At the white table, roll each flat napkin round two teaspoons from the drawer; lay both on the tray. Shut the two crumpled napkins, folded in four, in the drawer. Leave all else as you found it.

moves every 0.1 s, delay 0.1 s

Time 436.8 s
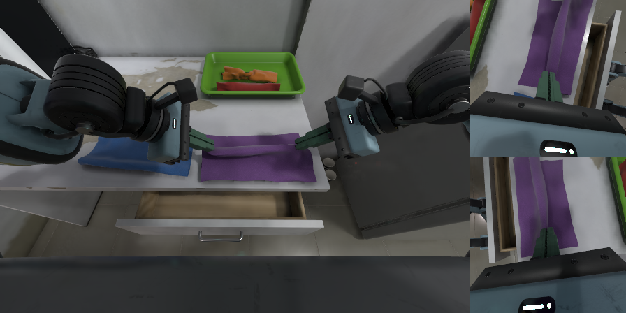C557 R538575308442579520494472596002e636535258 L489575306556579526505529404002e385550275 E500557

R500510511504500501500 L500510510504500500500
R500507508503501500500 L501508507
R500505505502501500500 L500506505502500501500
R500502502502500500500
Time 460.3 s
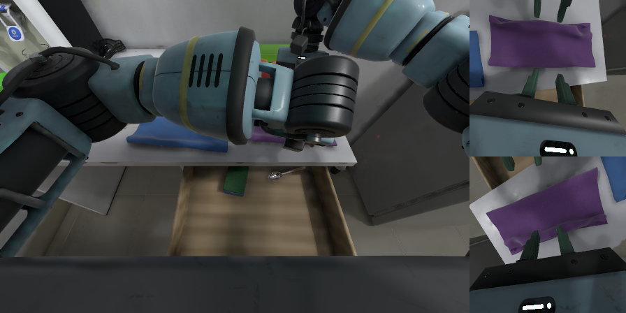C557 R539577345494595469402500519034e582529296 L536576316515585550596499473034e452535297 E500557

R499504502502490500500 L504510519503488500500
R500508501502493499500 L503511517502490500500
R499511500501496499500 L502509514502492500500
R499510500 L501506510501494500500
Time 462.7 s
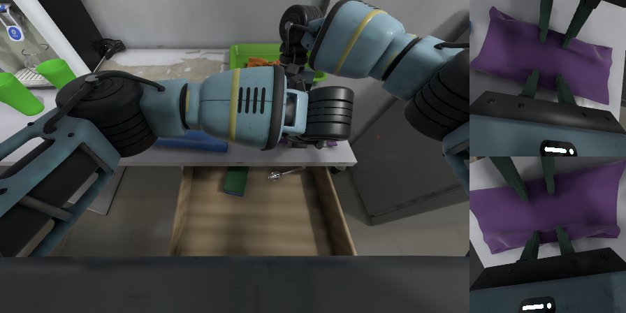C557 R538589345498596471400499505034e581535297 L538588326502583556600500496034e459541295 E500557

L500503501
R500501500 L500502501
R500502500 L500502500
R500502500 L500502500
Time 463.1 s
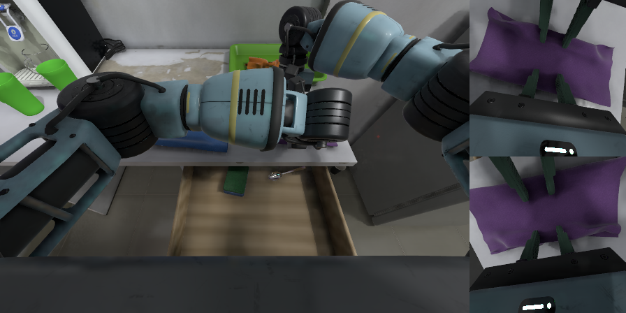C557 R538589345498596471400499505034e581535297 L538589327502583556600500496034e459542295 E500557

R500502500 L500502501
R500502500500500500497 L500502501500500500497
R500503500 L500503501
R500503500500500500497 L500503500500500500497
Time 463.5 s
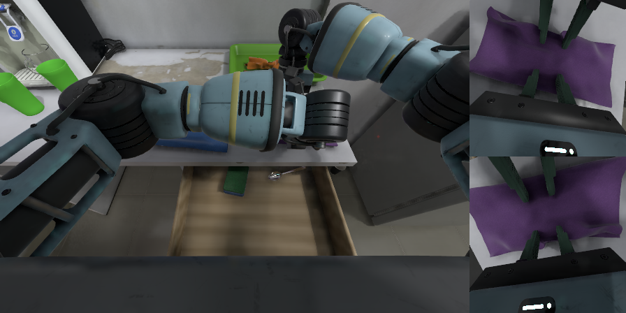C557 R538590345498596471400499505031e581535297 L538590327502583556600500496031e459542295 E500557

L500502500500500500497
hold
L499503501
R500503500500500500497 L499503501499500500497
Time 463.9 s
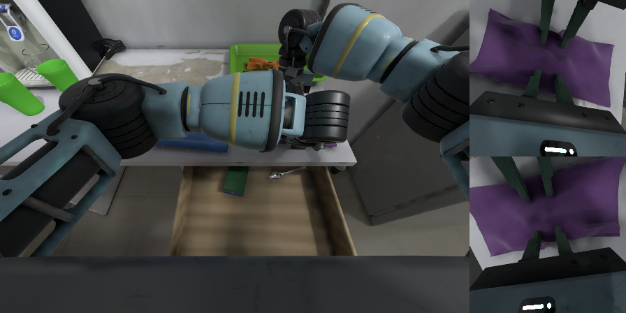C557 R538590345498596471400499505029e581535297 L538590327503583556600500496028e459542295 E500557

R500503500500500500497
R501503500500500500497 L500503501500500501497
hold
hold
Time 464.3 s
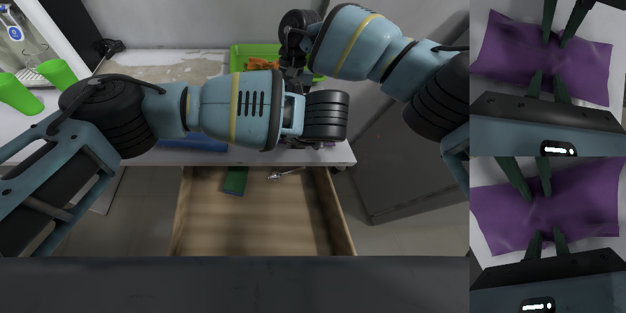C557 R538590345498596471400500504023e581535297 L538590327502583556600500495023e459542295 E500557

R500503500 L499502500
R500503500499500500497 L499502500499500500497
L500503501
R500503500500500500497 L500503501500500500497
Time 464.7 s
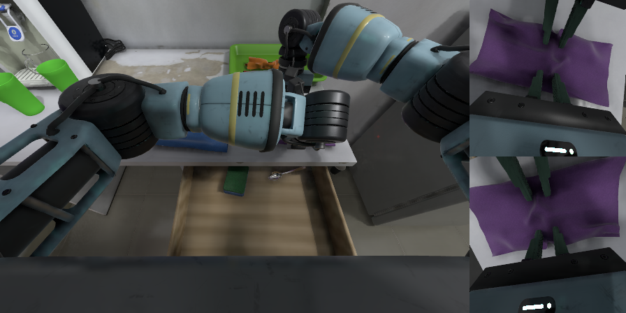C557 R538590345498596471400500505021e580535297 L538590327503583556600500495020e459542295 E500557

hold
hold
hold
R500502500500500500497 L499502500499500501497
hold
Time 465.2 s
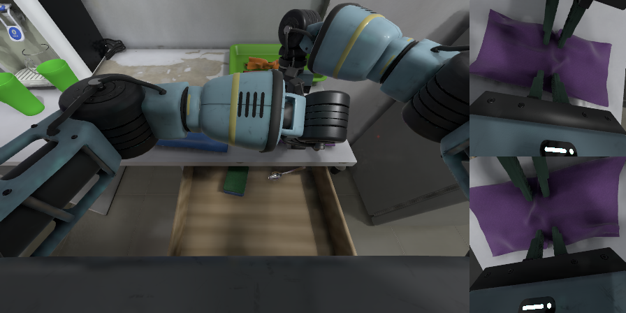C557 R538590345498596471400500504016e581535297 L538590327503583556600500495015e459542295 E500557

R500503500500500500497 L499503501
hold
R500503500500500500497 L499503501500500500497
hold
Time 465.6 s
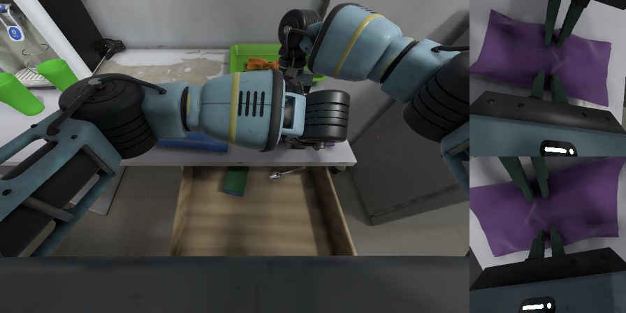C557 R538590345498596471400500504010e581535297 L538590327503583556600500495012e459542295 E500557

R501503500499500500497 L500502500499500500497
L500503501
R500503500500500500505
hold
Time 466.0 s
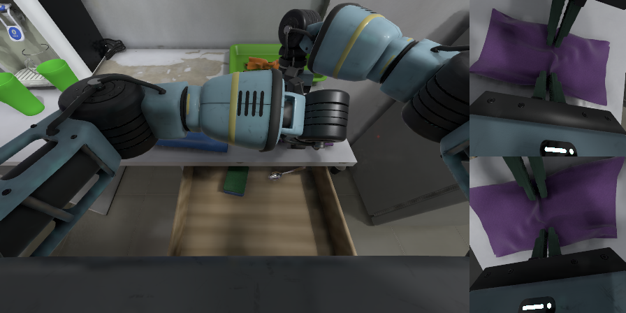C557 R538590345498596471400500504005e581535297 L538590327503583556600500495008e459542295 E500557

hold
hold
L499502500
hold
L500503501
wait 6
L500502500
hold
L500503501
hold
hold
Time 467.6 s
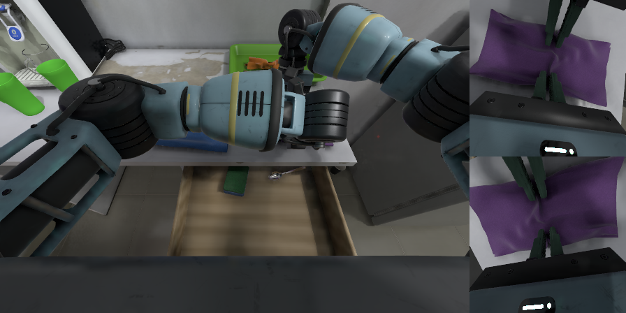C557 R538590345498596471400500504010e581535297 L538590327503583556600500495008e459542295 E500557

hold
hold
hold
hold
L500502500
hold
L500503501
hold
hold
hold
hold
hold
L499502500
hold
L500503501
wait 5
L500502500
hold
L500503501
hold
hold
hold
L500502500
hold
R501504500500500500497 L500503501500500500497
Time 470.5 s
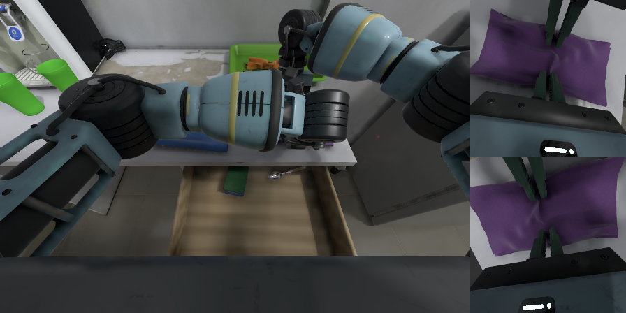C557 R538590345498596471400500504010e581535297 L538590327503583555600500495008e459542295 E500557

R501503500
L499503500500500501505
R500503501
R500503500499500500497 L500503500499500500497
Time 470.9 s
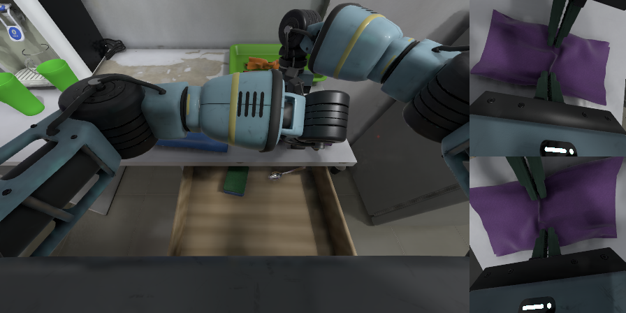C557 R538590345498596471400499504004e581535297 L538590327502583556600500495004e459542295 E500557

R500503500
hold
hold
L500502501
R500503500500500500506 L500502501500500500506
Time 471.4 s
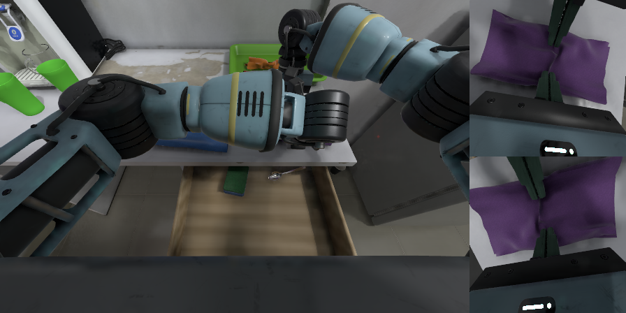C557 R538590345498596471400499504002e580535297 L538590327503583556600500495002e459542295 E500557

L500503501
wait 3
R500501500 L500501500
R500499500 L500498500
R500495500 L500494500
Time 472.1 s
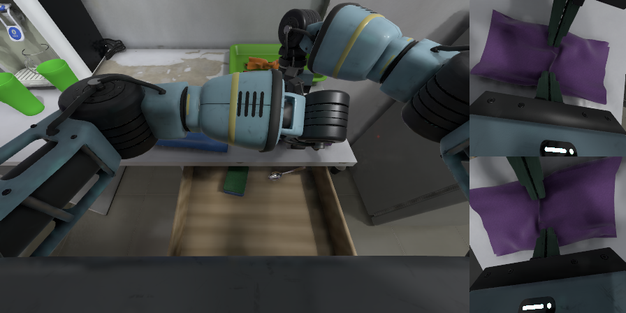C557 R538590345498596471400500504002e581535297 L538590327503583556600500495002e459542295 E500557

R501491500 L500490500
R501488500 L500488500
R500488500 L500488499
R500489500500501499500 L500489499
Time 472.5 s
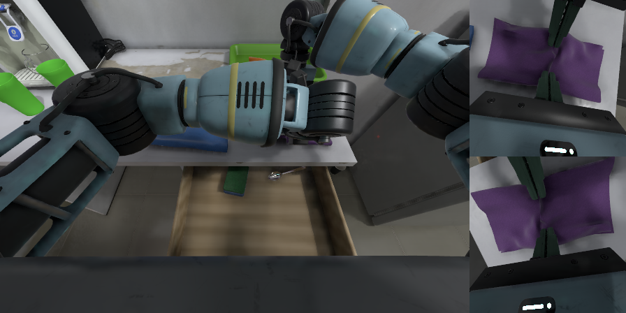C557 R538585345498596471400499504002e581533296 L538585327503583556600500495002e459539295 E500557

R500490500 L500489500
R500492500 L500491500
R500495500 L500495500
R500498500 L500498500
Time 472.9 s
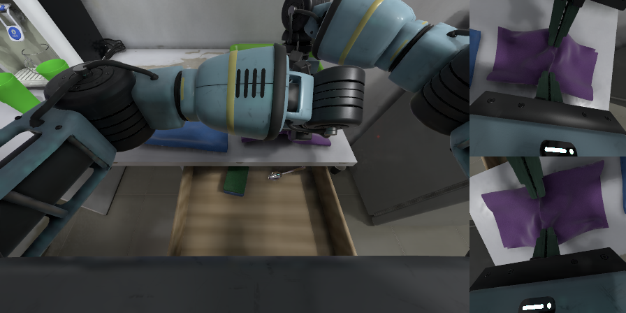C557 R538582345499596471400500505002e581531296 L538581327503583556600500495002e459538295 E500557

hold
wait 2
R499503499 L500503500
R499506499 L499506500
R499508500 L499507500
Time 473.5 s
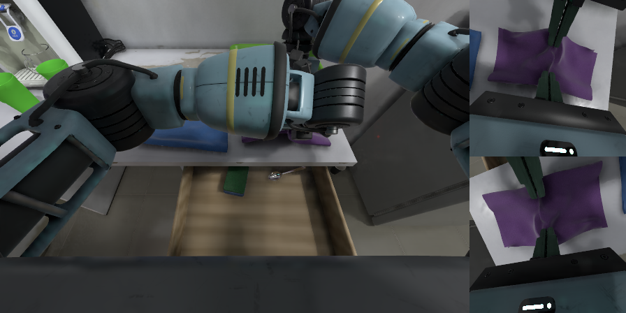C557 R538582345499596471400500505002e581532296 L538582327503583556600500495002e459538295 E500557

R498507500500500501500 L499507500
hold
R500501500
hold
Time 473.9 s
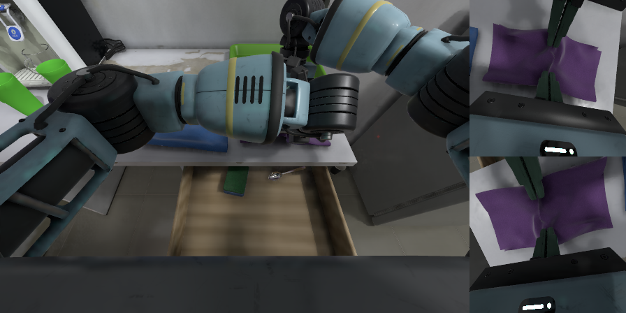C557 R537585345498596471400499505002e581533296 L537584327503583556600500495002e458539295 E500557

L500500500
R500500500500500500540 L500500500500500500540
R500500500500500500540 L500500500500500500540
R500500500500500500540 L500500500500500500540
R500500500500500500540 L500500500500500500540
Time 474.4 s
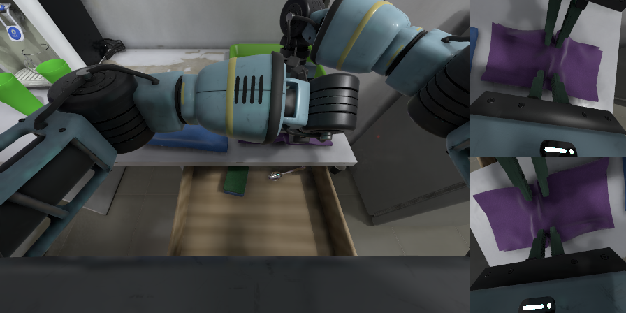C557 R537585345498596471400499505026e581533296 L537584327503583556600500495032e458539295 E500557

R500500500500500500533 L500500500500500500527
hold
hold
hold
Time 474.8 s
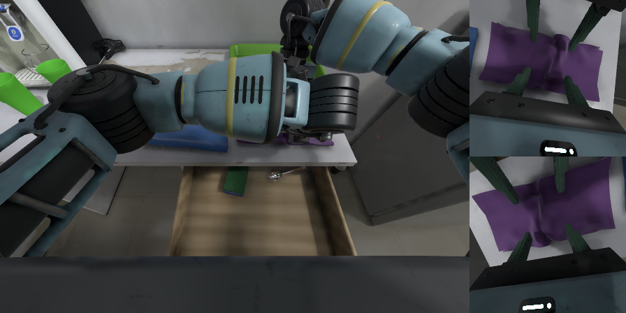C557 R537585345498596471400499505066e581533296 L537584327503583556600500495066e458539295 E500557

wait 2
R500501499500499500510 L500502499500499500510
R500503499 L499504499
R499506498 L499506499
R499507498 L499507499
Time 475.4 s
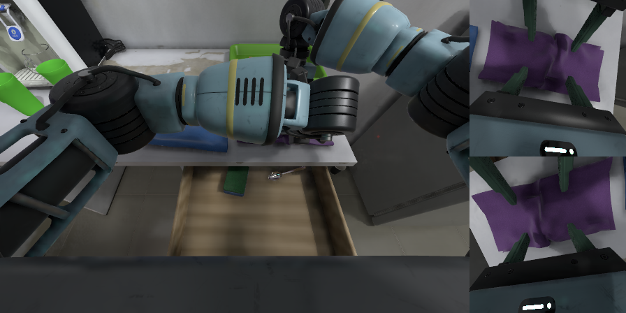C557 R537586345498596471400499504076e581533296 L537585326502583556600500496076e458540295 E500557

R499506498500499499500 L499508499
R499506498 L499507499500499500500
R499505498 L499506499
R500504498 L499504499
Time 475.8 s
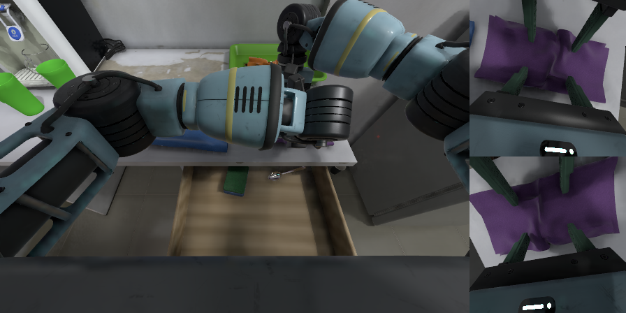C557 R537589343499596471400500503076e581535296 L537588326502583556600500497076e458542295 E500557

L499502499
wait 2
R500500500
R500501500 L500501501
R500503500 L500502501
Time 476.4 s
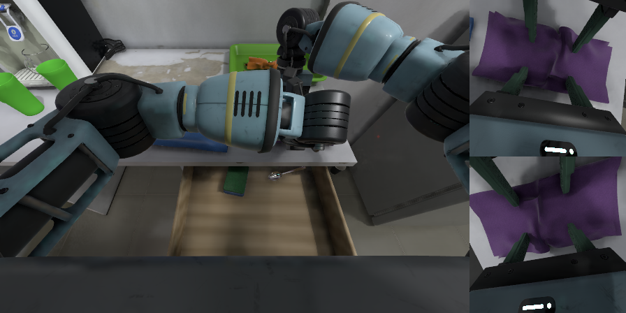C557 R537589343499596471400500503076e582535296 L536589326502583556600500497076e458542295 E500557

R500504500 L500503501
R500503500 L500503501
R500503500 L500503501
L500503501
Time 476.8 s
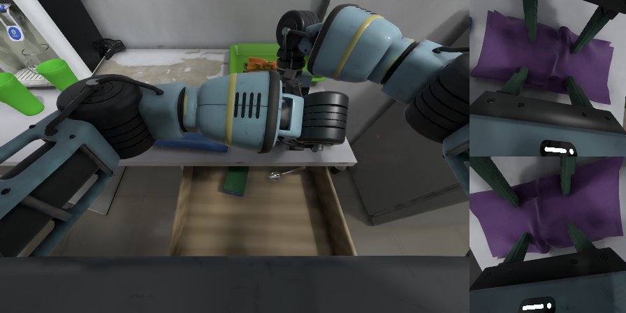C557 R537590343499596471400500503076e582536296 L536590326502583556600500497076e458543295 E500557

R500504500
R500504500499499500497 L500503500500500501497
R500503500
R500503500500500499497 L500504501499500500497
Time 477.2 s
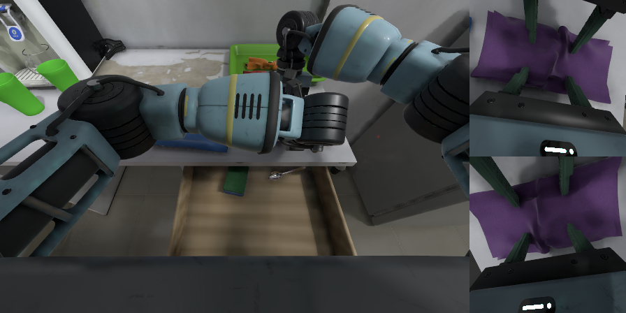C557 R537590343499596471400500503073e581536297 L537590326502583556600500497073e458543295 E500557

R500504500
hold
L499503500
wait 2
L500504501
R501503500
hold
R500504500 L500503500
hold
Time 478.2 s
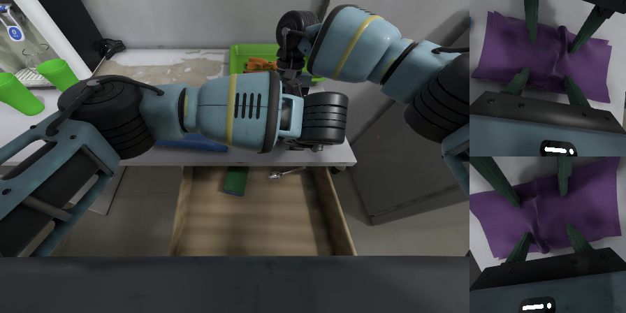C557 R536590343499596471400500503070e581536297 L537590326502583556600500497070e458543295 E500557

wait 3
L499504501
hold
L500503500
hold
L500504501
hold
R501503500
L499503500
R500504500
hold
L500504501
hold
hold
L500503500
hold
hold
L500504501
hold
R501503500 L500503500
hold
R500504500
L500504500
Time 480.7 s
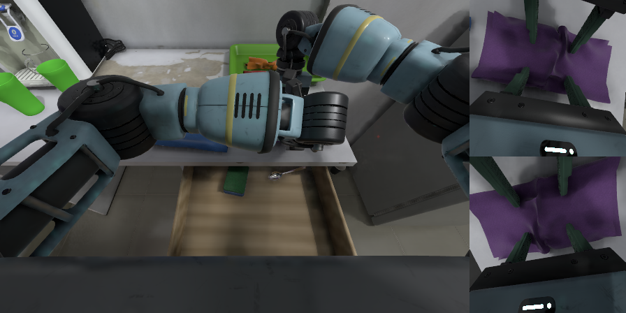C557 R536590343499596471400500503070e581536297 L537590326502583556600500497070e458543295 E500557

hold
hold
hold
L500503500
hold
hold
L500504500
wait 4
L500503500
R501503500499500500497 L500503500499500501497
hold
R500504500 L499504501500500501497
R500504500500500499497
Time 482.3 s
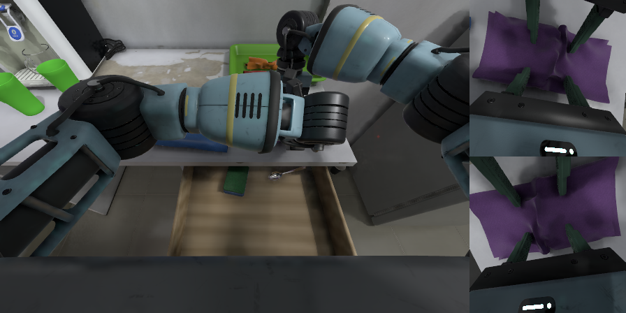C557 R537590343499596470400499503067e581536297 L537590326502583556600500497065e458543295 E500557

L499503500
hold
L500504501
hold
L499504500
